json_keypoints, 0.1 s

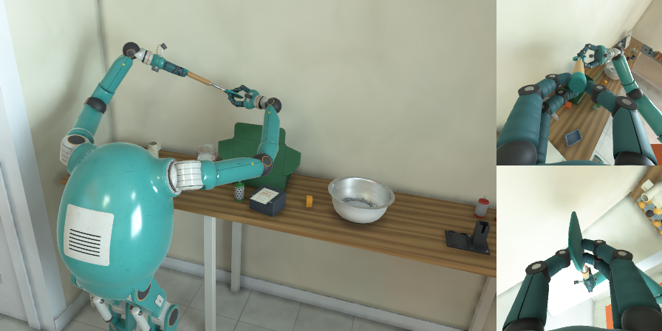R 660 -184 415, 37 93 0, -56 23 -79, 4, tips 0 -11 146, 12 9 146, -12 10 145. L 554 12 518, 46 -78 -41, -78 -58 24, 11, tips 0 15 145, 12 -19 147, -12 -7 145. Base. Camera -1167 -846 1027, 85 27 -45, 32 -95 3
{"right": {"points": [614.9, -295.4, 414.9, 666.5, -186.9, 424.4, 653.2, -181.5, 405.6], "thumb": [0.0, -11.1, 145.9], "index": [11.5, 9.1, 145.7], "middle": [-11.5, 10.3, 144.9]}, "left": {"points": [498.1, 106.4, 567.4, 541.5, 3.3, 521.4, 565.7, 21.4, 514.0], "thumb": [0.0, 15.0, 144.8], "index": [11.5, -19.0, 147.1], "middle": [-11.5, -7.5, 144.7]}, "base": [0.0, 0.0, 0.000]}

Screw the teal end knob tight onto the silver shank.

{"right": {"points": [615.0, -295.8, 414.7, 665.4, -186.8, 422.9, 654.1, -182.2, 407.1], "thumb": [0.0, 19.0, 127.1], "index": [11.5, -10.5, 135.6], "middle": [-11.5, -22.3, 123.4]}, "left": {"points": [497.7, 106.7, 568.3, 539.5, 2.2, 523.2, 565.9, 22.8, 513.5], "thumb": [0.0, 17.5, 144.7], "index": [11.5, -21.6, 147.1], "middle": [-11.5, -10.0, 144.7]}, "base": [-0.1, -0.1, 0.000]}
